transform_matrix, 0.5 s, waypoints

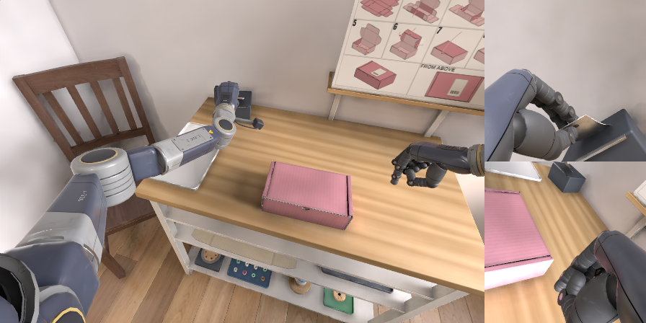R 524 -263 914, -2 27 -96, 73 66 17, 0, tips 21 44 80, 17 48 124, 6 43 75, -10 41 66, -22 39 60. L 825 195 901, 81 12 -58, -57 -8 -82, 0, tips 15 -39 123, 23 -49 125, 7 -51 125, -10 -42 56, -22 -42 51. Base. Head 12 46. Camera 113 16 1337, 68 14 -72, 21 -98 0
right matrix: -0.686 0.728 -0.019 0.524 0.698 0.665 0.267 -0.263 0.207 0.170 -0.963 0.914; gripper: 0.000; thumb: 0.021 0.044 0.080; index: 0.017 0.048 0.124; middle: 0.006 0.043 0.075; ring: -0.010 0.041 0.066; little: -0.022 0.039 0.060
left matrix: 0.146 -0.569 0.809 0.825 -0.989 -0.083 0.120 0.195 -0.001 -0.818 -0.575 0.901; gripper: 0.000; thumb: 0.015 -0.039 0.123; index: 0.023 -0.049 0.125; middle: 0.007 -0.051 0.125; ring: -0.010 -0.042 0.056; little: -0.022 -0.042 0.051
base: 0.000 0.000 0.000
head: 0.208 0.803

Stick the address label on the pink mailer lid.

right matrix: -0.686 0.728 -0.020 0.524 0.698 0.665 0.266 -0.263 0.207 0.169 -0.964 0.914; thumb: 0.022 0.044 0.079; little: -0.022 0.039 0.061
left matrix: 0.142 -0.566 0.812 0.777 -0.990 -0.079 0.118 0.182 -0.002 -0.821 -0.571 0.939; thumb: 0.016 -0.048 0.121; index: 0.022 -0.045 0.123; middle: 0.006 -0.047 0.122; ring: -0.011 -0.042 0.056; little: -0.021 -0.041 0.052
